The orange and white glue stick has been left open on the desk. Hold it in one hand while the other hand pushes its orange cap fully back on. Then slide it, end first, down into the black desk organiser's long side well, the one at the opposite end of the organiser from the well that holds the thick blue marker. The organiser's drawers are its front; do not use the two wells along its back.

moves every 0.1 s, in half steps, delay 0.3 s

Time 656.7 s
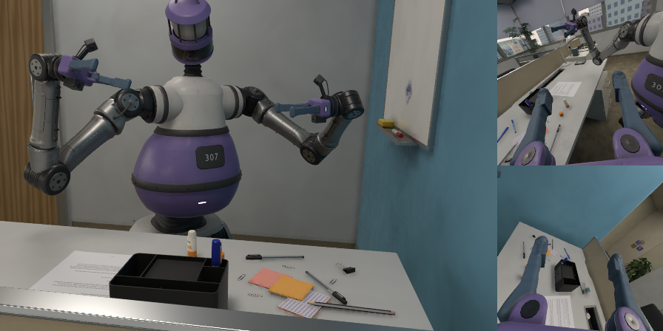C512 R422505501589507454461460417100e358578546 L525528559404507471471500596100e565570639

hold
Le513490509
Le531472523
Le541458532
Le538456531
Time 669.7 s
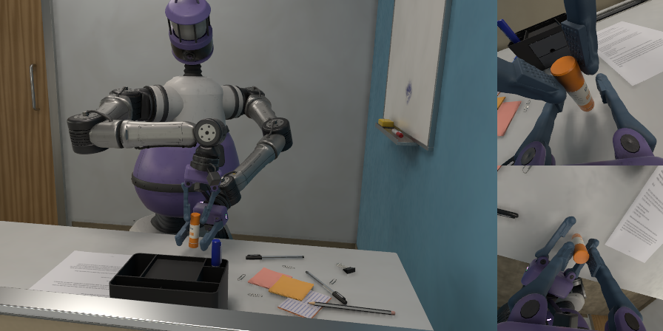C512 R470591497484598492402483488021e400542518 L467604491465536413407500537052e526554602

Le502524508
Le500528509
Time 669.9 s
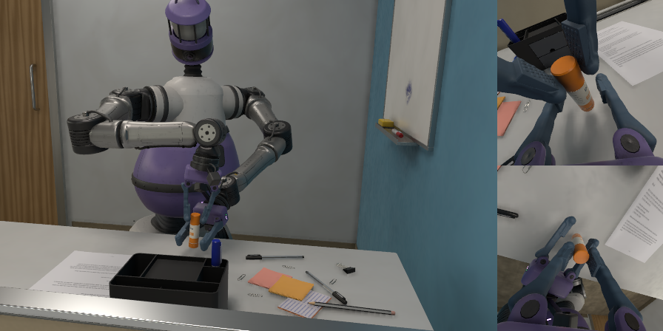C512 R470591497484598492402483488021e400542518 L467604491465536413407500537052e526557603

Le499528512
R500496500 L501500502e499528512
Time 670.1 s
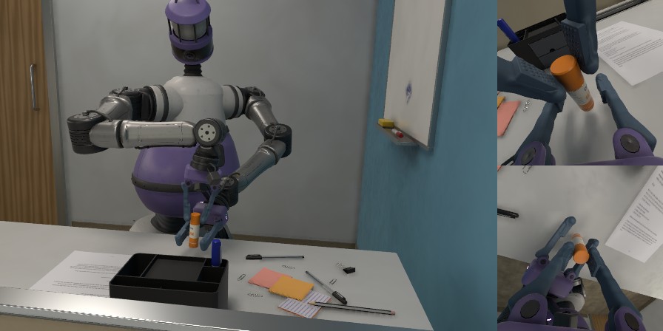C512 R470591497484598492402483488021e400542518 L467604491465536413407499537052e526560604

R500486496500496500500 L504498509e510522513
R497474488500490500500 L509494520501500497500e526510512
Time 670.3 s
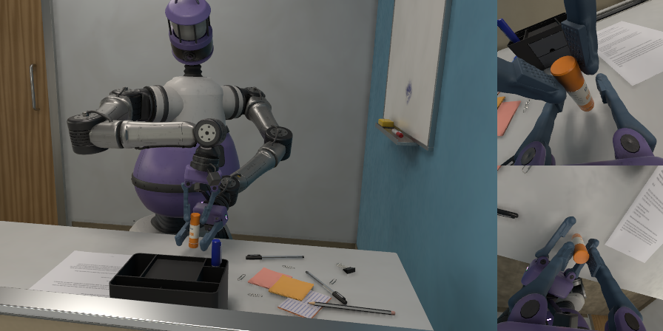C512 R470591497484598492402483488021e400542518 L467604491465536413407499537052e526563605

R491464476500478500500 L516490535509500496500
R488462464500470500500 L519488546518500492500
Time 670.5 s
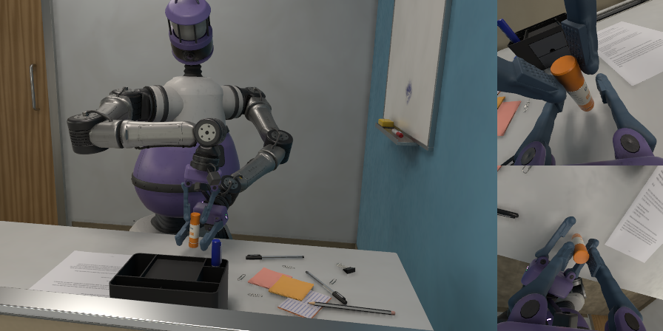C512 R470591497484598492402483488021e400542518 L468604491465536413407499537052e526564606

R484464457499466498500 L522486554525502488500
R483468453499466498500 L524482557532500488500
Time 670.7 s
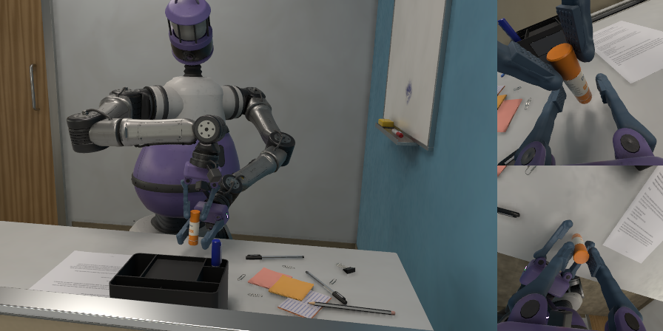C512 R469587495485598491403483482021e399539517 L469603494465537414407500537052e532564608

R482470451499466498500 L526476556535500486500
R484472450500466500500 L525472555535500484500
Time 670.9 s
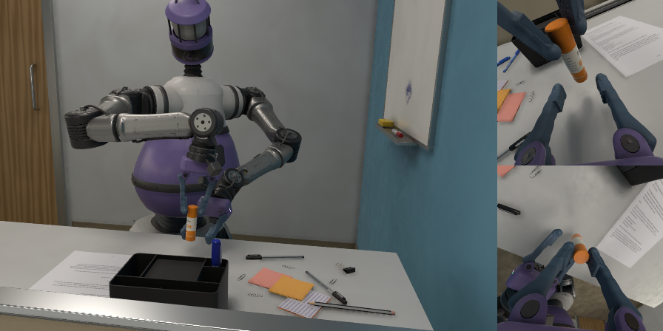C512 R468583490486598489406483470021e398537517 L471601500467545417407500537052e538556607

R484474450500466500500 L522470547531500486500
R483478448500464500500 L517472541527500487500
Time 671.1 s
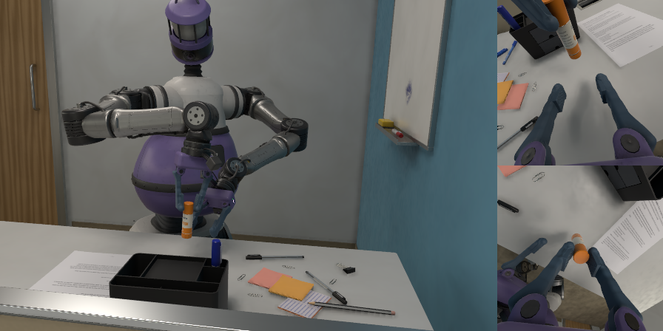C512 R466579485488599487411484458021e396535517 L473599506469556423407500537052e542544606

R480482447499464498500 L509482524516500492500
R480484447499466498500
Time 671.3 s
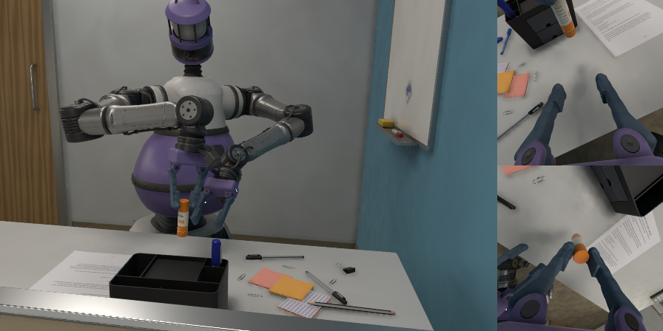C512 R464577481490599487415484450021e396534517 L476596510472564429407500537052e543538606

R481486445497466499500
R481490445498464501500
